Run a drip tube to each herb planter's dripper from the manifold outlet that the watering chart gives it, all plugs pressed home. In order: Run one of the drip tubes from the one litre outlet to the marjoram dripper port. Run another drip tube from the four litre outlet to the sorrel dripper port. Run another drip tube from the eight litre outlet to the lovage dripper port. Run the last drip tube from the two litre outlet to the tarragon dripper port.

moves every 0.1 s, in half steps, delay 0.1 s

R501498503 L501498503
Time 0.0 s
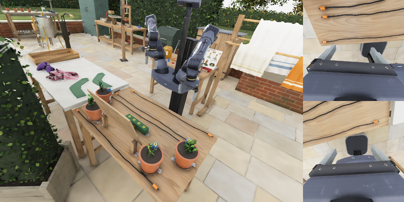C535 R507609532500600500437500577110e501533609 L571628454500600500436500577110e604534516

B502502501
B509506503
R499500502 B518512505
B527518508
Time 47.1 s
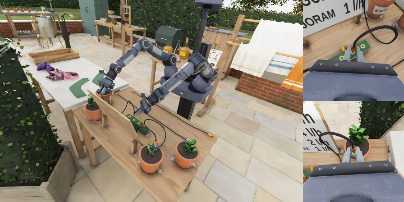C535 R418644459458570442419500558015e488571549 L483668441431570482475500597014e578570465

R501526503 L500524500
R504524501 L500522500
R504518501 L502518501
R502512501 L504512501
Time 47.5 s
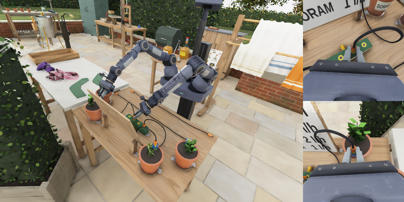C535 R418649459458570442419500558015e487573548 L483673441431570482475500597014e576574464

R504508501 L502508501
hold
R504506501
hold
hold
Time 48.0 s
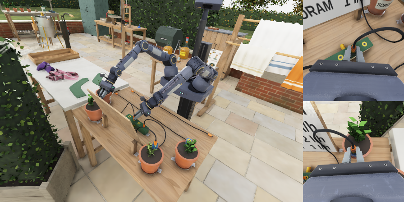C535 R418650459458570442419500558015e487574548 L483673441431570482475500597014e576575464

R504514501 L502512501
R504522501 L501520503
R504528501 L501526503
R504530501 L501528503
R502530501 L502528501
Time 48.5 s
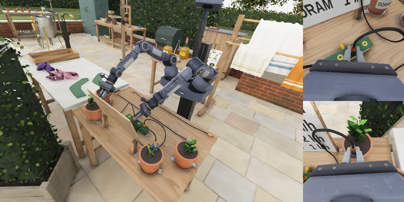C535 R418651459457569441419499558015e486575548 L483675441430569481475501597014e576577463

hold
R500500500500500500500 L500500500500500500500
hold
hold
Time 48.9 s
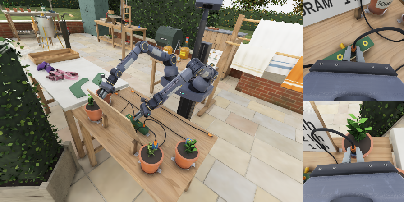C535 R418652459457569441419500558015e486575548 L483675441430569482475500597014e576577462

hold
hold
R500498500 L500498500
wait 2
R500498500499500502517 L500496500498500499518
hold
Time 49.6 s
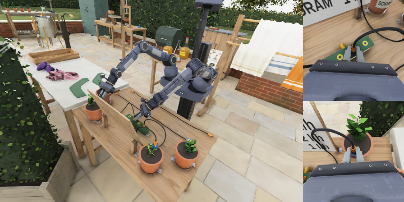C535 R418652459457569441419500558015e486574548 L483675441430569482475500597014e576577463

hold
R500498500500500500500
L502500501
hold
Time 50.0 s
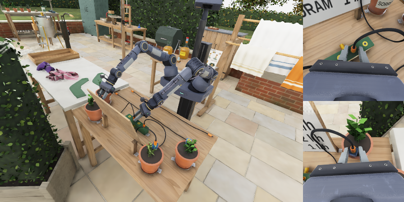C535 R418652459458569441419500558032e486575548 L483675441430569481475501597032e576576463

hold
hold
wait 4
R508490507 L512490502
R513478517 L523480506
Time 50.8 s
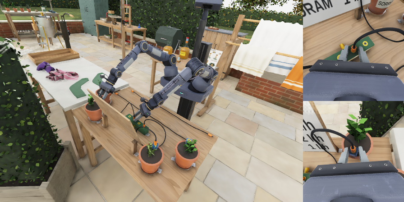C535 R418652459457569441419500558032e486575548 L483675441430569481475501597032e576576463

R524458532 L541462511
R534444546 L556446516
R547434559502500501500 L570432519
R552434568504498501508 L575432521501502498508
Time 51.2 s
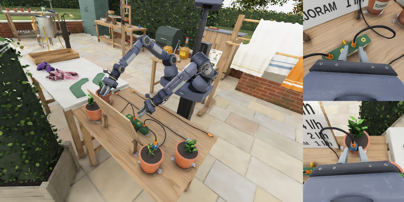C535 R425642468457569441419499558032e491560556 L494665444430569481475501597032e585564464

R561444577508494501500 L575440521499504491500
R566462581515490501500 L568452523497506484500
R573482586523486502500 L562464522495510479500
R576496589526482503500 L556474520496512477500
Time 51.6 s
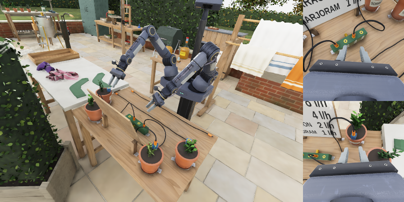C535 R438633484460573445415493553040e501545568 L508654448436575482479505598040e595550471

R579502592529482502500 L557480519494512475500
R575504591529482502500 L555482518495512473500
R564508581531480503500 L553486511493512472500
R545516569531480503500 L555496501494512470500
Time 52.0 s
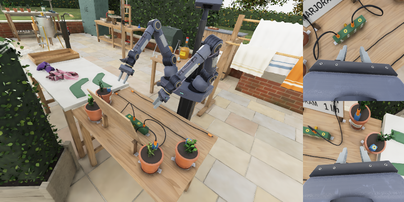C535 R453634503465583456409482538040e510537578 L520651451449585484489512599040e599542479

R522526551533480503500 L553506487494514470500
R505532538535478504500 L552514474494514470500
R494534528535478504500 L552520468494514470500
R486534527535478504500 L553522466493514468500
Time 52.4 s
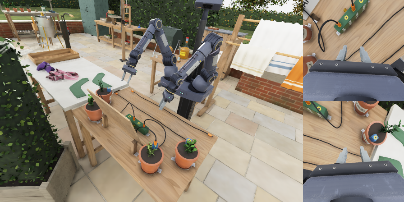C535 R455640511468590472406472518040e510537577 L531653446467593484503518598040e599542480

R485534524533478503500 L553522466493514468500
R485534524533478503500 L552520463493514468500
R485534524534478506500 L553522464493514468500
R485534524534478506500 L553520464492514469500
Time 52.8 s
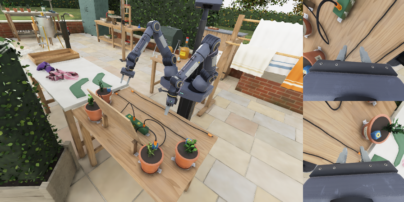C535 R452648516469594489405468496040e506541570 L541658439488598482517520596040e595544479

R485534524532478505500 L553518464492516469500
R484534526533478503500 L554518462493514468500
R485532524533480503500 L552520463493514468500
R483530524534480506500 L553520464492514469500
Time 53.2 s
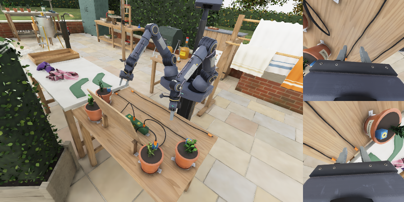C535 R448655521467594506409470474040e503546562 L552662431508597477532520593040e590548478

R482532525534478506500 L553518464492514469500
R482532525534478506500 L554516462493514468500
R482532525533478503500 L550516463493514468500
R484530522533478503500 L552518463492514469500
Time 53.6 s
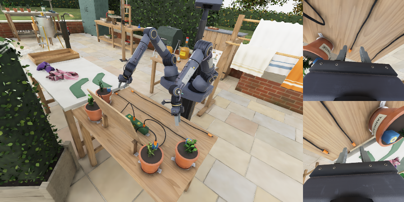C535 R444662526461589523415476452040e501552554 L563666423526592470546515588040e584553476

R483530524534478506500 L552516463492516469500e461532501
R483530524534478506500 L552518463493516468500
R480534525532478505500 L550522463493514468500
R475538527532478505500 L547528464492514469500
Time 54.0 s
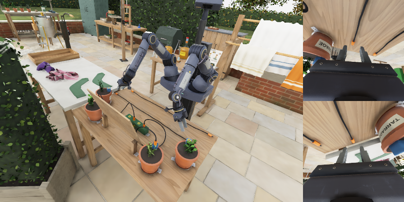C535 R440669531454581537425487435040e500559545 L573670415543582462557508581040e576560476

R473542527530480505500 L544534467493512472500
R476542525525484503500 L537538473494512476500
R482532519516490502500 L526530482495508483500
R489520513510492502500 L517520489497504490500
